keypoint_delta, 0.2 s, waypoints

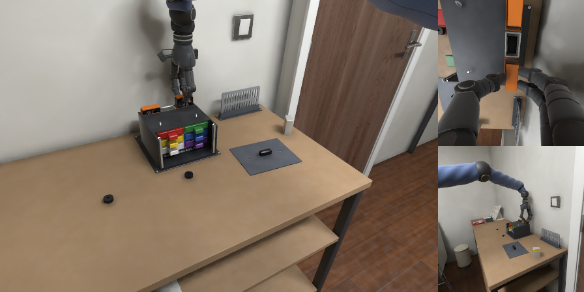R -104 431 938, -1 100 0, -49 -1 87, 18, tips 0 -19 176, 15 21 177, -15 22 178. Base. Camera 1388, 2 56 83, 100 -4 0

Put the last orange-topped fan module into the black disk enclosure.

R501516499493501511507501486t500533482i500473488m500472488 B500500500
